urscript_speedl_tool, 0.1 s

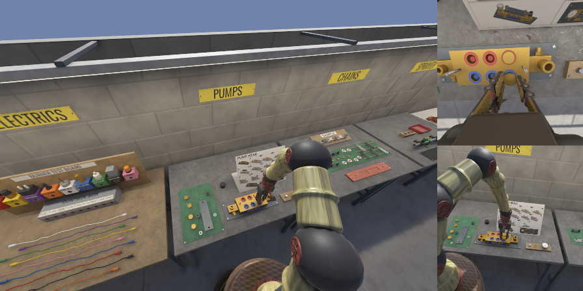R 289 959 466, 0 100 0, 96 0 29, 30. Base. Camera 1058, 0 69 72, 100 0 0

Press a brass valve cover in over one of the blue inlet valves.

speedl(in_tool([-0.002, -0.004, 0.002, 0.00, 0.00, 0.00]), a=5)
rq_move(254)
set_base([0.000, 0.000, 0.00])
